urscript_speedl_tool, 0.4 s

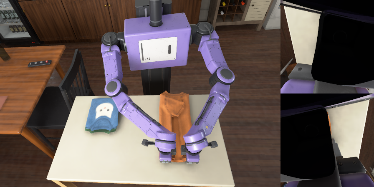R 38 878 339, 1 100 6, -8 6 -100, 28. L 150 878 332, 0 100 6, 7 -6 100, 25. Base. Camera 894, -7 76 64, 100 9 0

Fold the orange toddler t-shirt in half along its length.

speedl(in_tool([0.000, -0.002, -0.001, 0.00, 0.00, 0.00]), a=5) # right
rq_move(179) # right
speedl(in_tool([0.001, 0.000, -0.001, 0.00, 0.00, 0.00]), a=5) # left
rq_move(179) # left
set_base([0.000, 0.000, 0.000])
